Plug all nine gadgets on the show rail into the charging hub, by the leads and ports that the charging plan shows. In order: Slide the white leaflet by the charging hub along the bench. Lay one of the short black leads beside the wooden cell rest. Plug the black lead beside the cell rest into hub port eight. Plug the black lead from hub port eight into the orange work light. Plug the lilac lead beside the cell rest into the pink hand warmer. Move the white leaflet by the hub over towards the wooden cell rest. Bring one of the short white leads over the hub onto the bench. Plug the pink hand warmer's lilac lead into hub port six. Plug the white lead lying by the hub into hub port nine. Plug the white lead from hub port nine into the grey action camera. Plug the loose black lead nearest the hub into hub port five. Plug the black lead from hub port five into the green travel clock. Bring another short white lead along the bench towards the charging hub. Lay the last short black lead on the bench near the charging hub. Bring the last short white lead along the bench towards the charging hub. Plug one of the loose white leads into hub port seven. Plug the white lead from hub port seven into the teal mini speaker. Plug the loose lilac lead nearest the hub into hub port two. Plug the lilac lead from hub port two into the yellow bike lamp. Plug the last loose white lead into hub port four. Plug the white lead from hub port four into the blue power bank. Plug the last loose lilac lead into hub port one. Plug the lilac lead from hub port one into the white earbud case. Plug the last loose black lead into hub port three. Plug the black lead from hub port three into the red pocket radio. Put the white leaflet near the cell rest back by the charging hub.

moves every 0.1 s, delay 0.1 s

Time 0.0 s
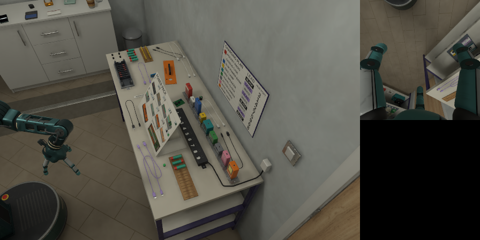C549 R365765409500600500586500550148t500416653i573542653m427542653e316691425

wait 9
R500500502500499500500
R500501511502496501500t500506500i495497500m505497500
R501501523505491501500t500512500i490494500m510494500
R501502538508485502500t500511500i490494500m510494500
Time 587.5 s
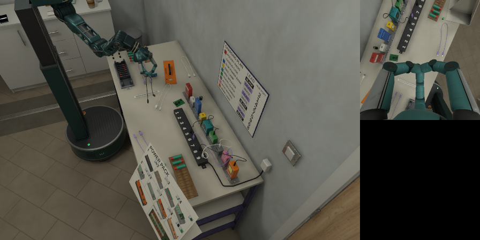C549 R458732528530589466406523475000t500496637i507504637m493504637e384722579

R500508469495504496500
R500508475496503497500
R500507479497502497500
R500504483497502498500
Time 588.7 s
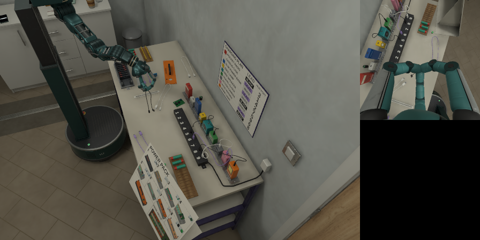C549 R458737507534583456406528479000t500496637i507504637m493504637e380719574

hold
hold
hold
hold
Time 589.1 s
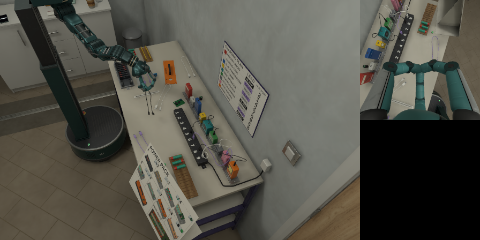C549 R458737507534583456406528479000t500496637i507504637m493504637e380719574

hold
hold
hold
hold
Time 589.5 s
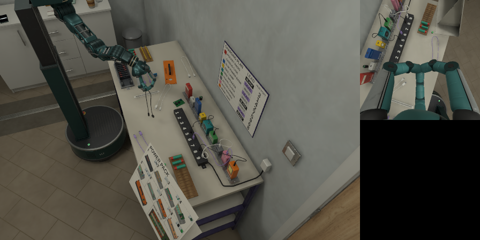C549 R458737507534583456406528479000t500496637i507504637m493504637e380719574

hold
hold
hold
hold
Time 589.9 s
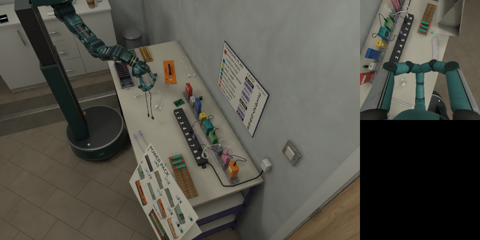C549 R458737507534583456406528479000t500496637i507504637m493504637e380719574

hold
hold
hold
hold
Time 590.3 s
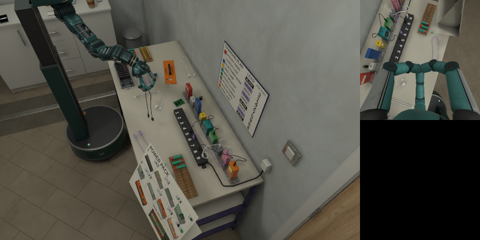C549 R458737507534583456406528479000t500496637i507504637m493504637e380719574

hold
hold
hold
hold
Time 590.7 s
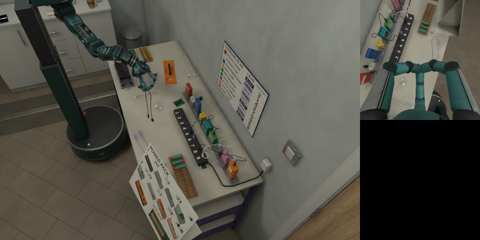C549 R458737507534583456406528479000t500496637i507504637m493504637e380719574

hold
hold
hold
hold
